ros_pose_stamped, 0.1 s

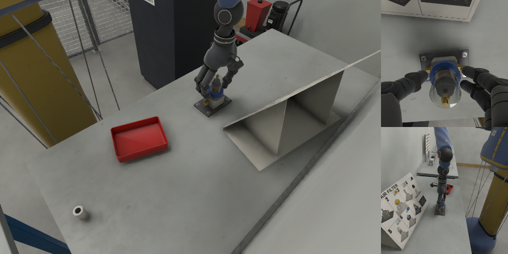R 661 197 77, 0 0 -100, -46 -89 0, 63, tips 0 -43 176, 15 43 178, -15 43 178. Camera 854 -370 590, -28 56 -78, 87 49 4
pose: {position: {x: 0.6609, y: 0.1975, z: 0.0772}, orientation: {x: -0.972, y: 0.234, z: 0.003, w: 0.002}}
gripper: {position: 0.0634}
thumb: {thumb_x: 0.0000, thumb_y: -0.0432, thumb_z: 0.1762}
index: {index_x: 0.0152, index_y: 0.0427, index_z: 0.1775}
middle: {middle_x: -0.0152, middle_y: 0.0426, middle_z: 0.1779}

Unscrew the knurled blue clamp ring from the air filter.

pose: {position: {x: 0.6614, y: 0.1978, z: 0.0767}, orientation: {x: -0.894, y: 0.449, z: 0.001, w: 0.002}}
gripper: {position: 0.0639}
thumb: {thumb_x: 0.0000, thumb_y: -0.0427, thumb_z: 0.1762}
index: {index_x: 0.0152, index_y: 0.0431, index_z: 0.1776}
middle: {middle_x: -0.0152, middle_y: 0.0433, middle_z: 0.1780}
